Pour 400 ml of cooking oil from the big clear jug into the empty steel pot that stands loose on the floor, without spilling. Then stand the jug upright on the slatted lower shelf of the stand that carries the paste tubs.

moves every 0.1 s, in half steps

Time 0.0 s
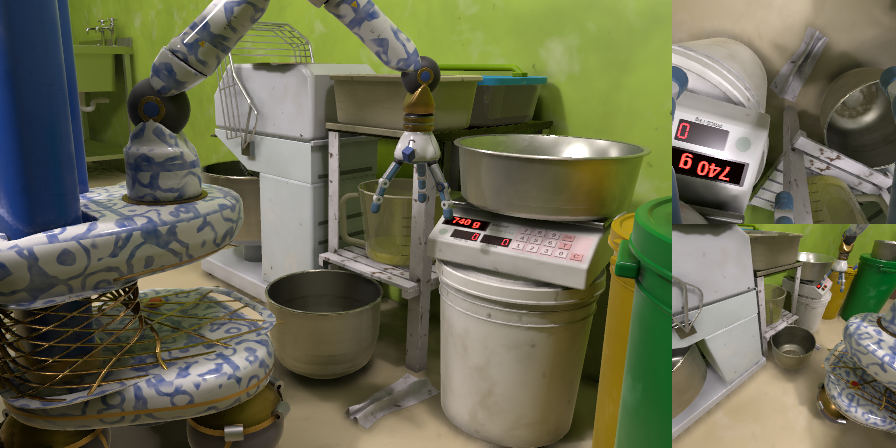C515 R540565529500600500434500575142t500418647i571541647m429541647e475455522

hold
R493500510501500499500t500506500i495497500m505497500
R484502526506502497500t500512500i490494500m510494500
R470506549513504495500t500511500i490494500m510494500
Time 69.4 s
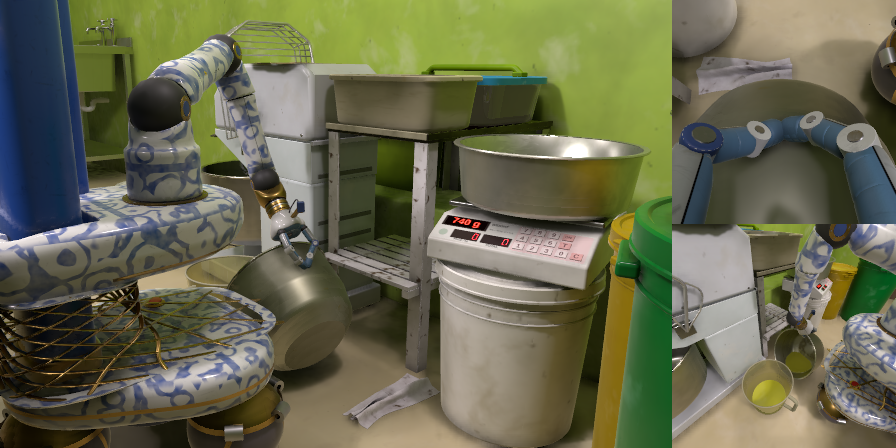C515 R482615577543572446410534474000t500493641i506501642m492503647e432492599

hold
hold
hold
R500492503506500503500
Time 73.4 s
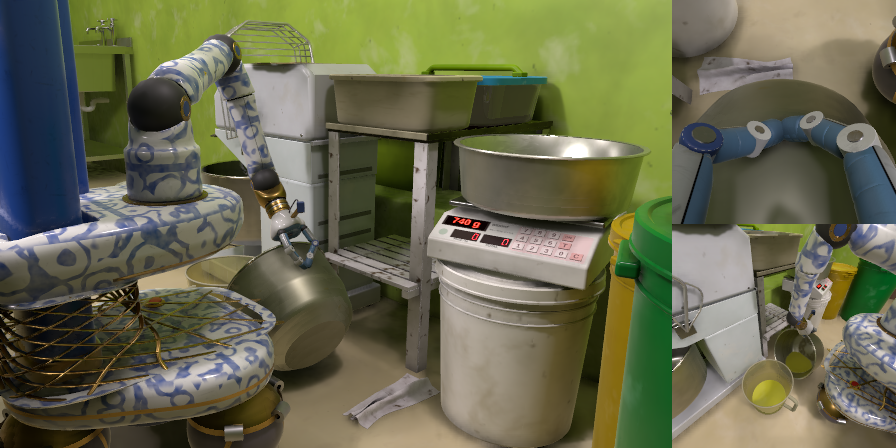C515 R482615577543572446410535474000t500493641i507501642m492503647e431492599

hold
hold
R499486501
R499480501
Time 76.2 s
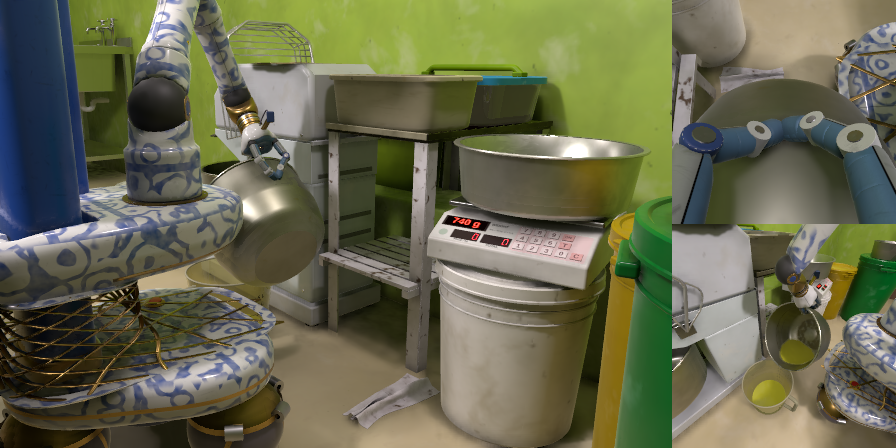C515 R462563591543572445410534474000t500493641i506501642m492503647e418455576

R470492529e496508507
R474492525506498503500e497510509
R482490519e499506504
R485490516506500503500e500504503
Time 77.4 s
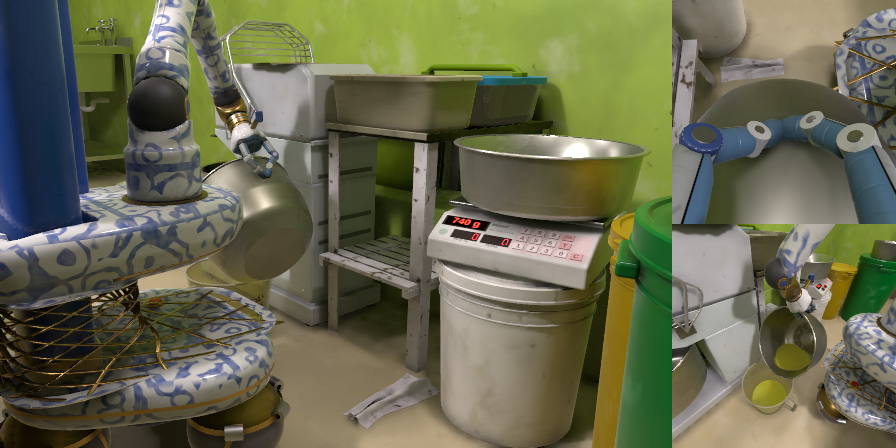C515 R456563597543572446410535474000t500493641i507501642m492503647e415458579

hold
hold
hold
hold
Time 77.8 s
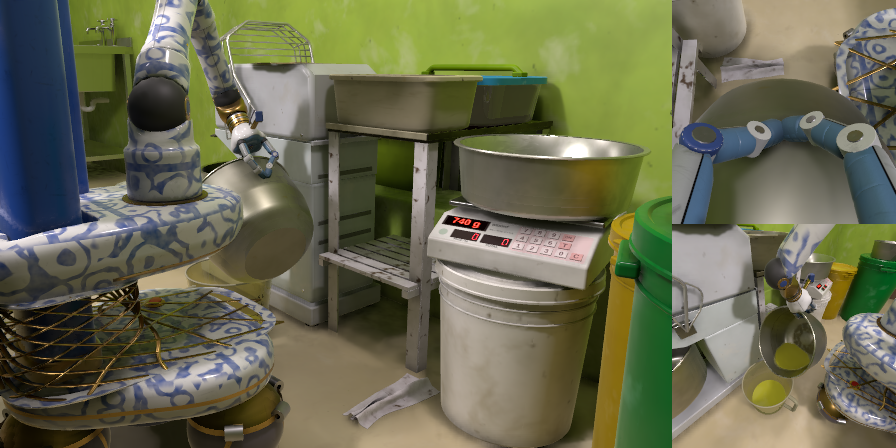C515 R456564597543572446410535474000t500493641i506501642m492503647e415458579

hold
hold
hold
hold
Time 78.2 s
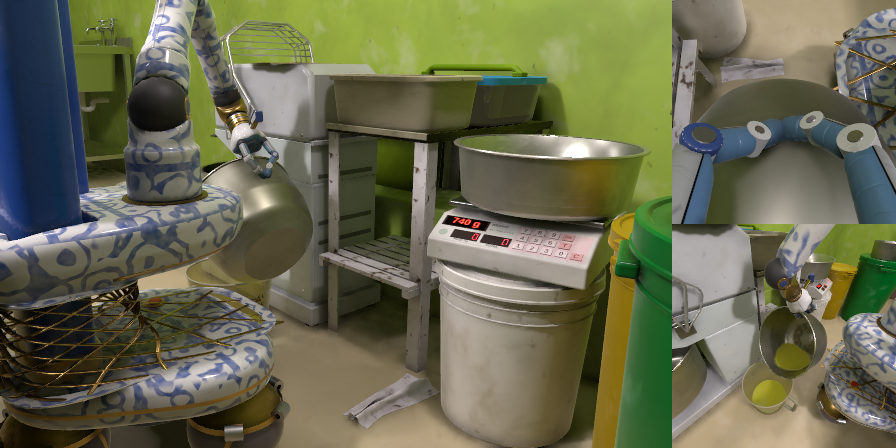C515 R456564597543572446410535474000t500493641i507501642m492503647e415458579

hold
hold
R497488503
R496486504503500503500
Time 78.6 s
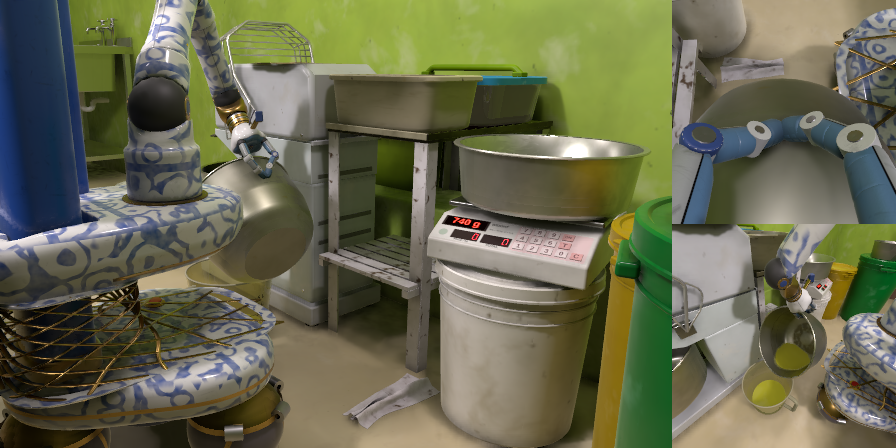C515 R456563598543572446410535474000t500493641i507501642m492503647e415457579

R493484507501500501500
R492484509500500500500
R492482512500500500500
R490482513500500500500
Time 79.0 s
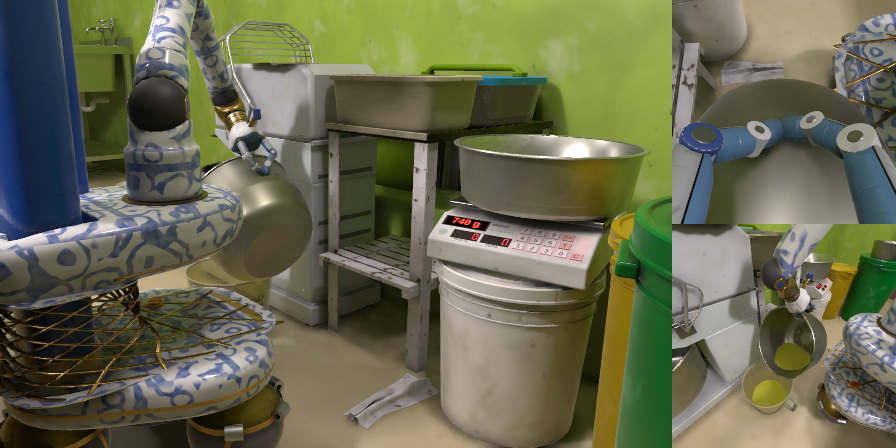C515 R455562599545570444411535473000t500493641i506501642m492503647e414459580

R489480514500500500500
R489480514499500499500
R489480514497500497500
R489480514497500497500
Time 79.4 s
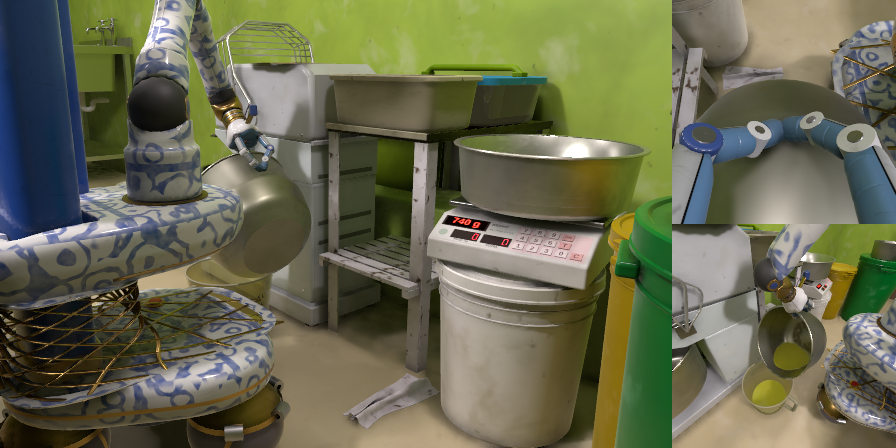C515 R453560602546566441411537472000t500493641i506501642m492503647e413461582

R489480514499500499500
R489480514499500499500
R490482513499500499500
R493484510499500499500
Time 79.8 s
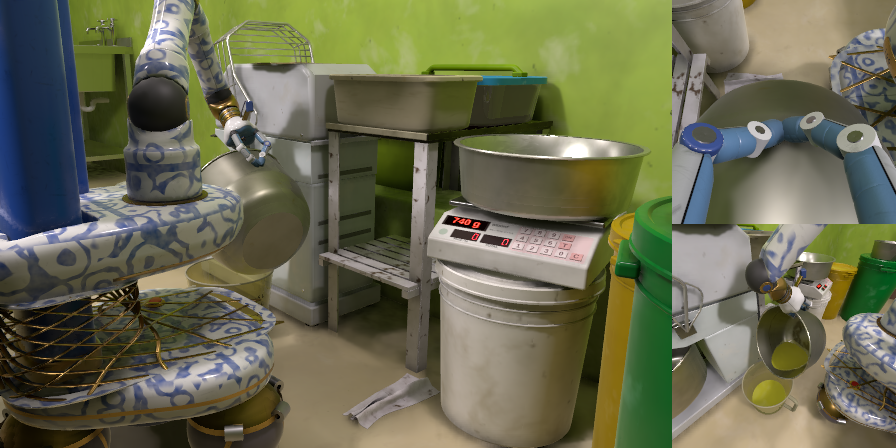C515 R451557604548563439412538470000t500493641i506502642m491504647e412463583

R493486507
hold
R497490503
hold
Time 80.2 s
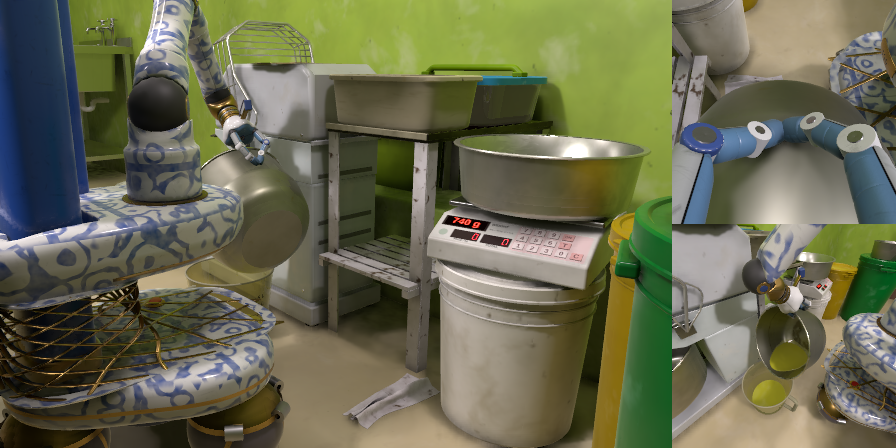C515 R450557605549562438413538470000t500493641i506502642m491504647e411463584

hold
hold
hold
hold
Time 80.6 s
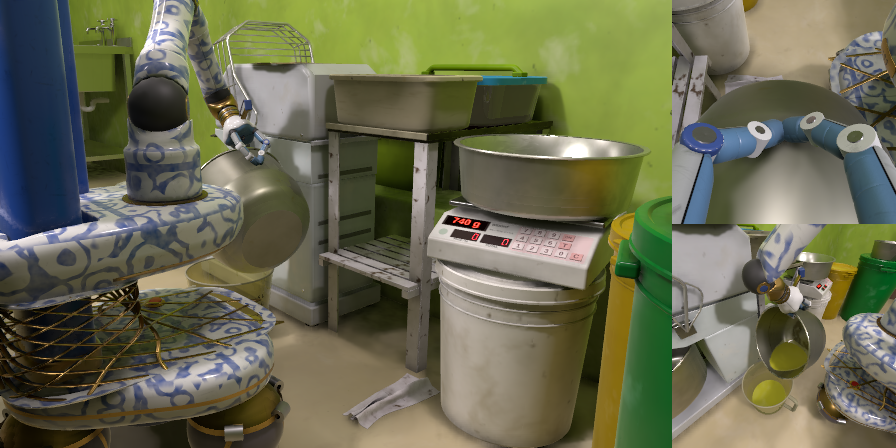C515 R450557605549562438413538470000t500493641i506502642m491504647e411463584

hold
hold
hold
hold
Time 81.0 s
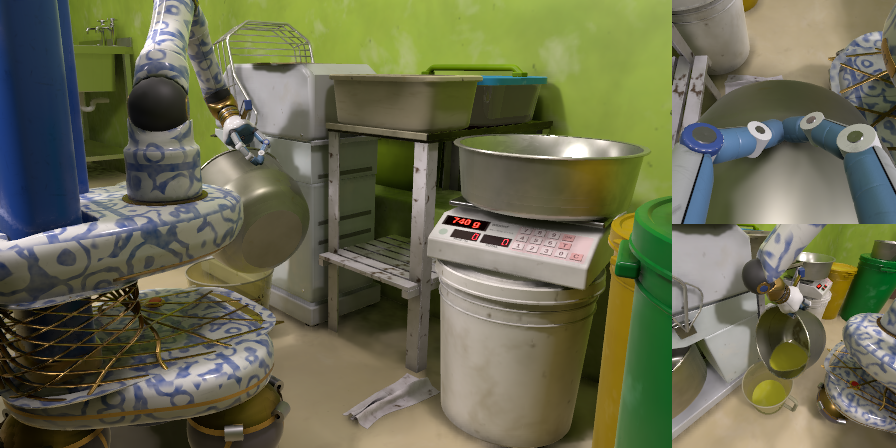C515 R450557605549562438413538470000t500493641i506502642m491504647e411463584

hold
hold
hold
R496490504501500501500
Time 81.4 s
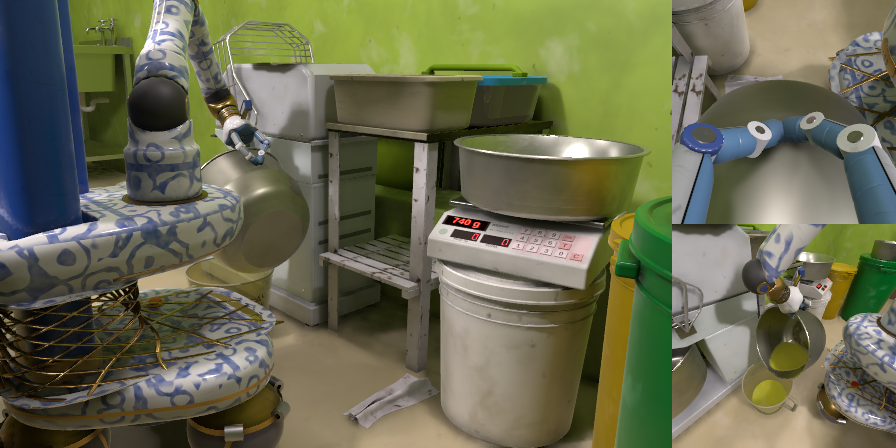C515 R450557605549562438413538470000t500493641i506502642m491504647e411463584

R493488507500500500500
R490486510499500499500
R492484512499500499500
R493484510499500499500
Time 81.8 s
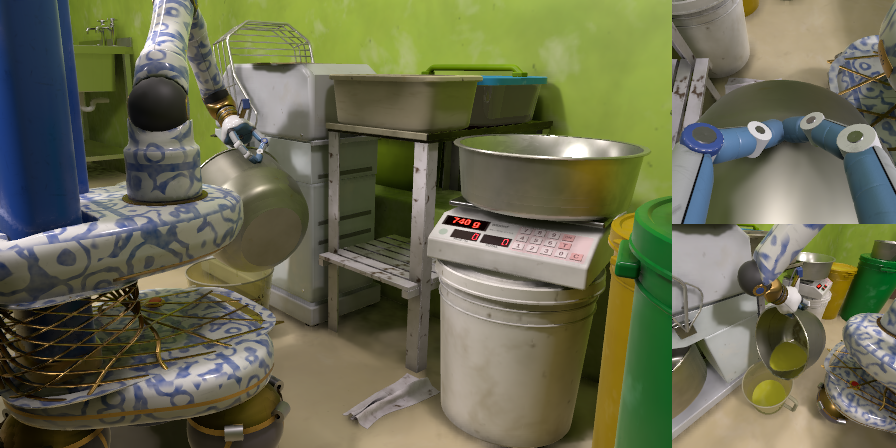C515 R449556607549560437413539469000t500493641i506502642m491504647e410465585

R493486507
hold
R497490503
hold
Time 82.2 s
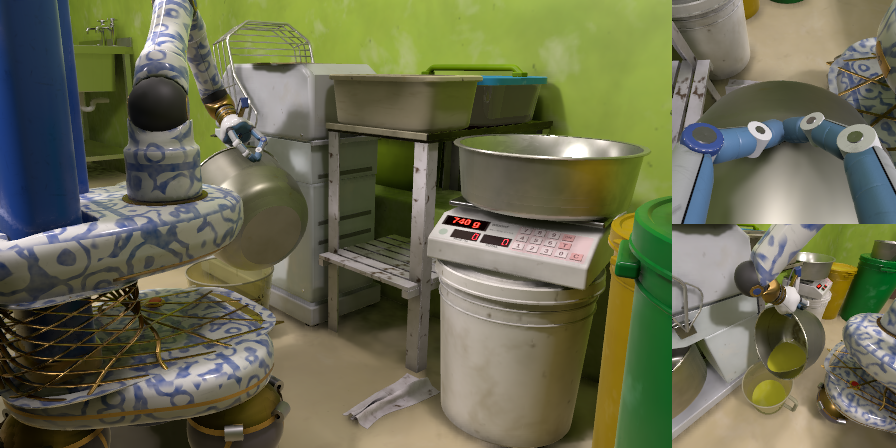C515 R449555608550559436414539469000t500493641i506502642m491504647e410466586

hold
hold
hold
hold
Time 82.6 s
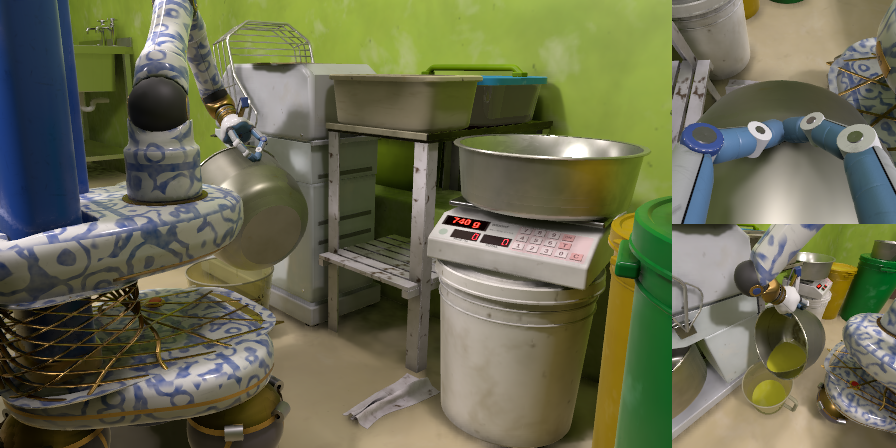C515 R449555608550559436414539469000t500493641i506502642m491504647e410466586

hold
hold
R514496483509500505500
R527500465514500511500
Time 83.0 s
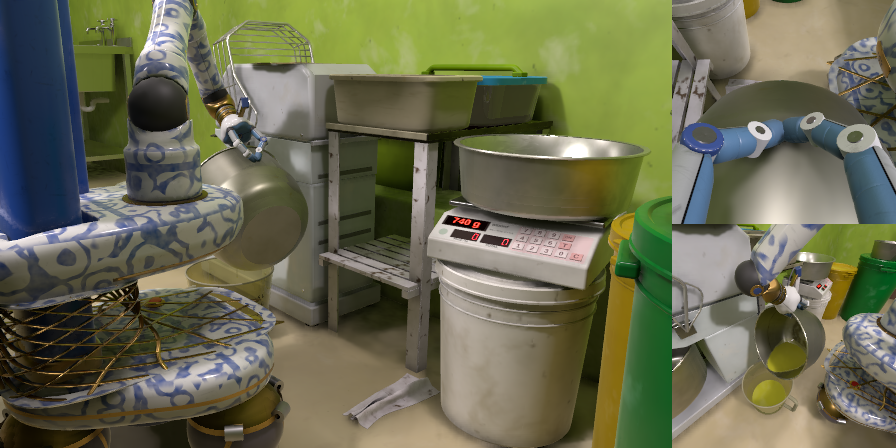C515 R450556606549560437413539469000t500493641i506502642m491504647e411464585

R526502464514500511500
R515504475513500510500
R508506483512500508500
R509506484512500508500
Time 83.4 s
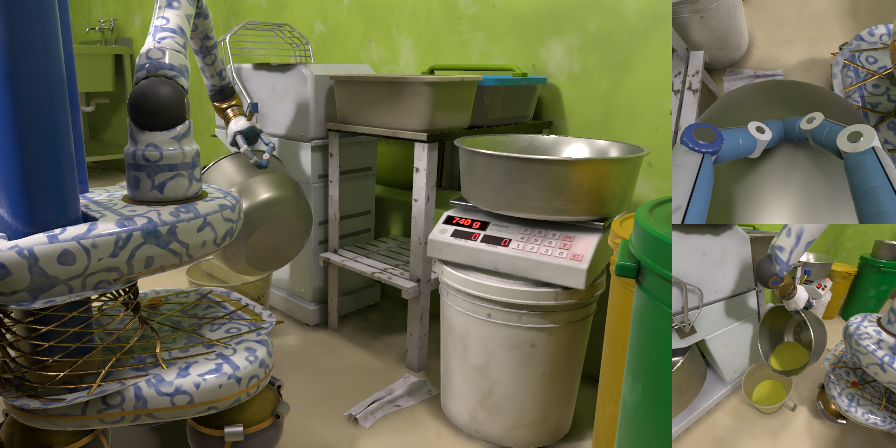C515 R454559600546567442411536472000t500493641i506502642m491504647e414459580

R511506483512500508500
R511504486512500508500
R505498491510500507500
hold
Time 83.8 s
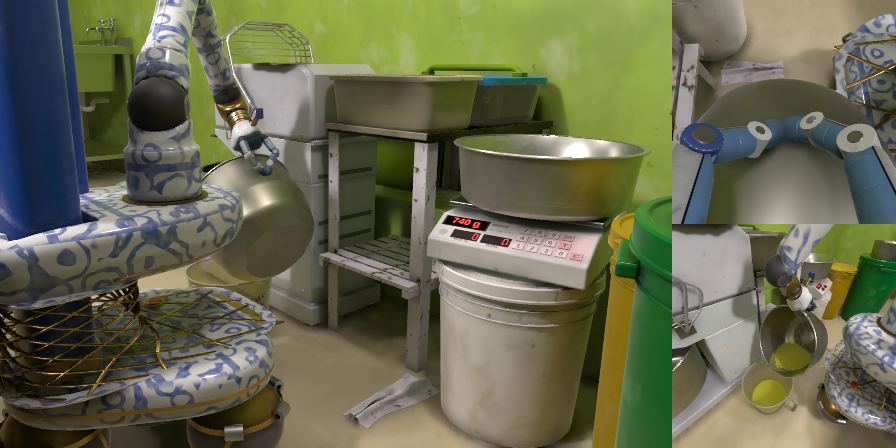C515 R456562597544572446410535474000t500493641i506501642m491504647e416456578

hold
hold
hold
hold
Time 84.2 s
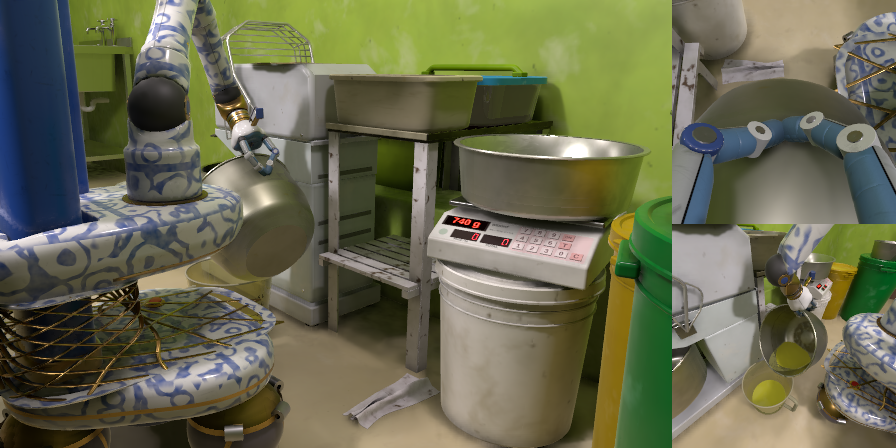C515 R456562597544572446410535474000t500493641i506502642m492504647e416456578

hold
hold
hold
hold
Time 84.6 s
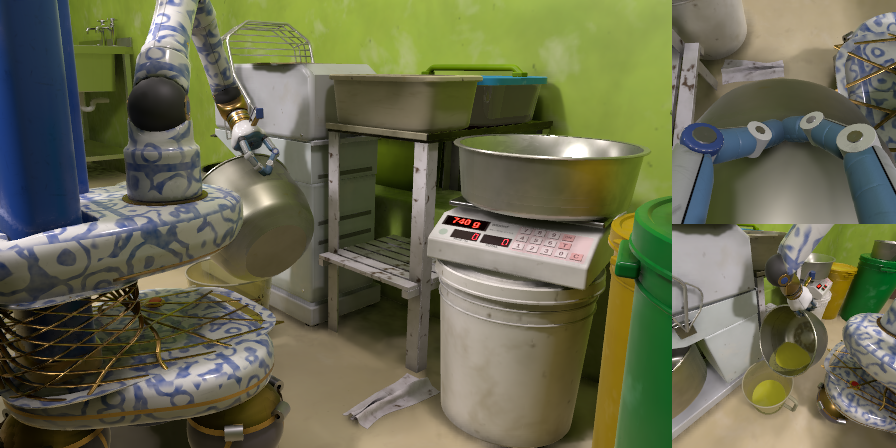C515 R456562597544572446410535474000t500493641i506501642m492504647e416456578

hold
hold
hold
hold
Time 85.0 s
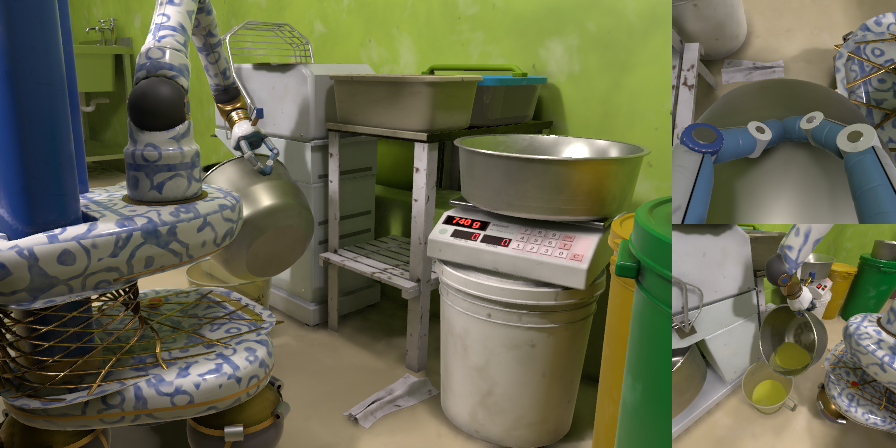C515 R456562597544572446410535474000t500493641i506502642m492504647e416456578

hold
hold
R495494506
R492498509503500503500
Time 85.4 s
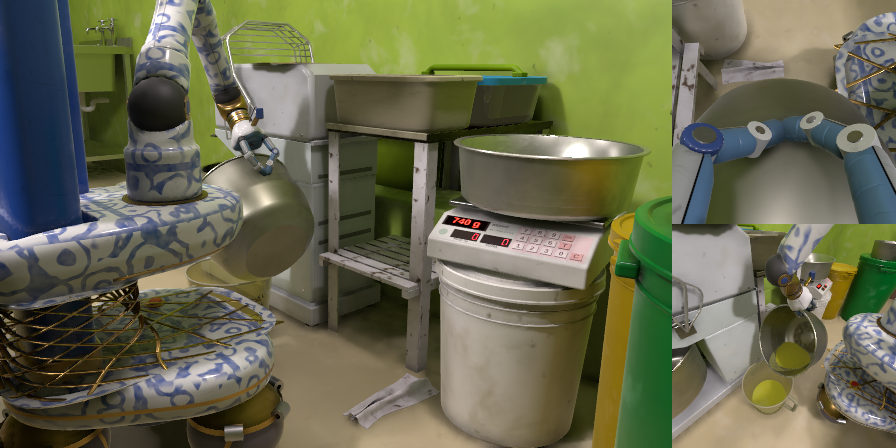C515 R456562597544572446410535474000t500493641i506501642m492504647e416457578

R490494510501500501500
R493488510501500501500
R492482512500500500500
R490480513500500500500
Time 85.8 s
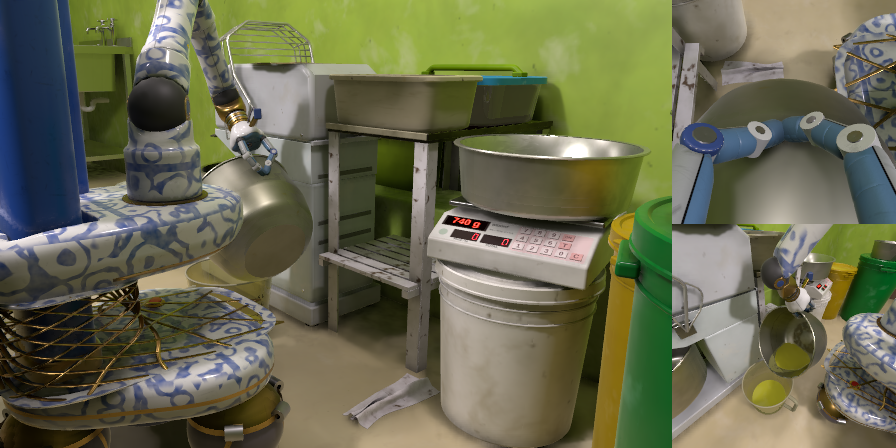C515 R455562599545570444410535473000t500493641i506502642m491504647e415458580

R486478515499500499500
R488480516499500499500
R488478516497500497500
R488478516497500497500
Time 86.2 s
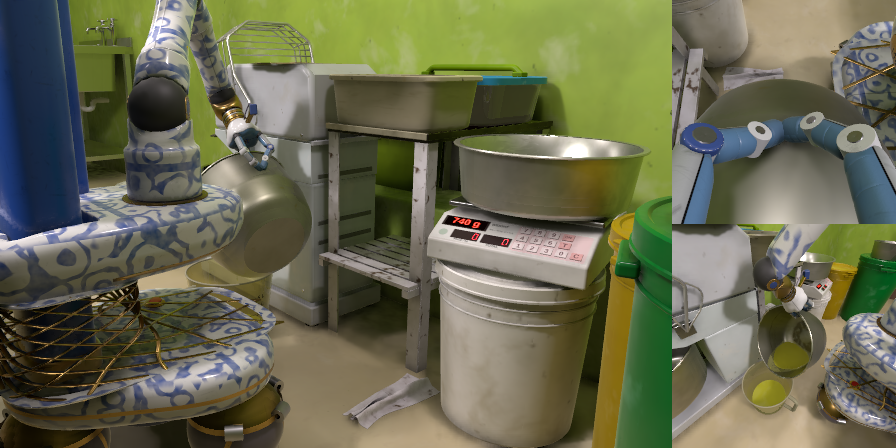C515 R453559602546566441412537472000t500493641i506502642m491504647e414460582

R486478517497500497500
R486480517497500497500
R488482516497500497500
R490482513499500499500
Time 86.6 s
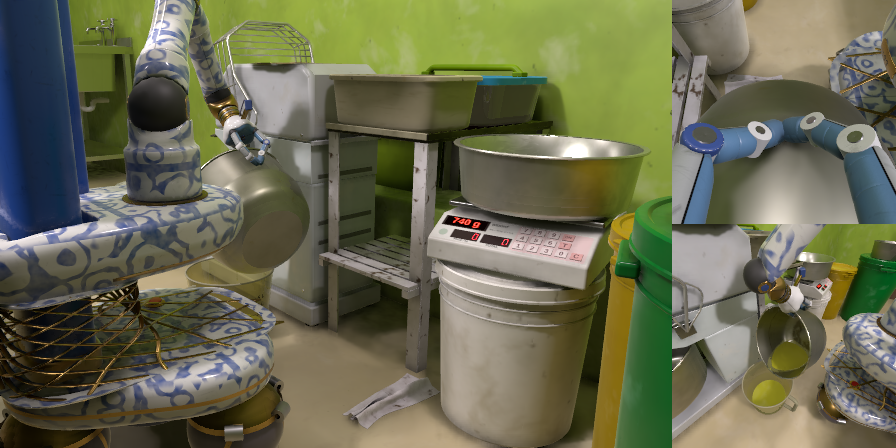C515 R450556605549562438413538470000t500493641i506502642m491504647e412463584

R492484512499500499500
R493484510499500499500
R495486509
R495488506500500500500
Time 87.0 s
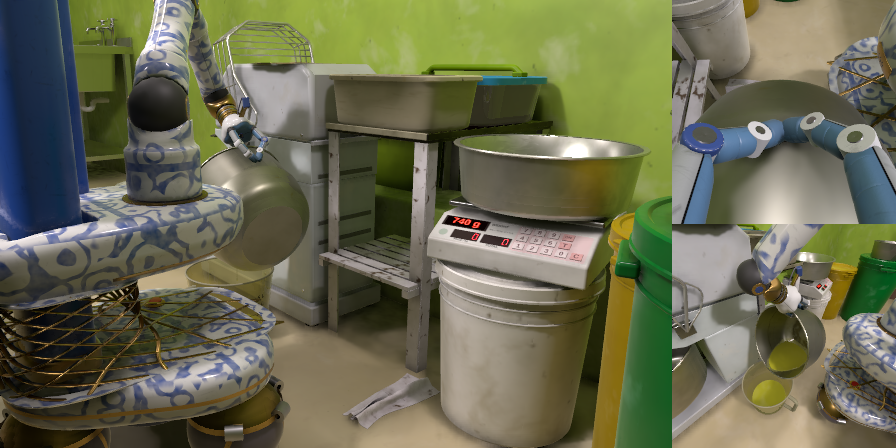C515 R449555607550560437413539469000t500493641i506502642m491504647e411465585

R496490504
hold
hold
hold
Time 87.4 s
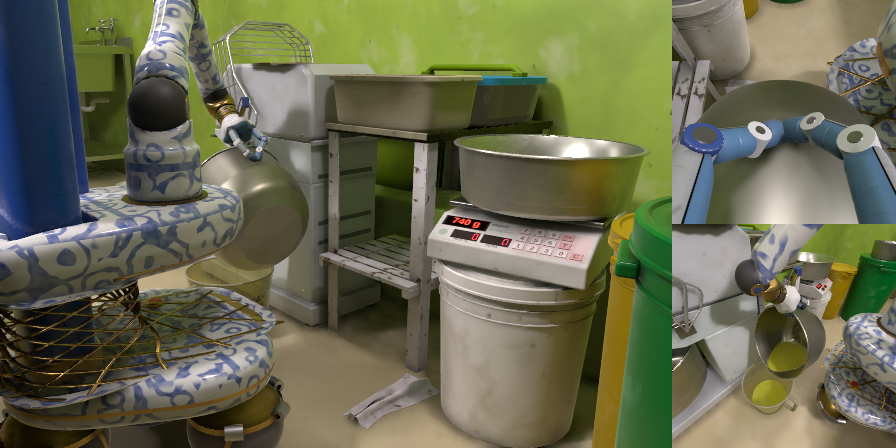C515 R449555607550559436414539469000t500493641i506502642m491504647e411465585

hold
hold
hold
hold
